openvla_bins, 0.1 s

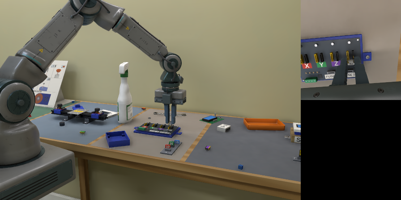R 77 78 1104, 2 97 26, 92 9 -39, 12. Base. Camera 382, -1 -97 -23

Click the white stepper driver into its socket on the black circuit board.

128 129 128 128 128 128 1 128 128 128
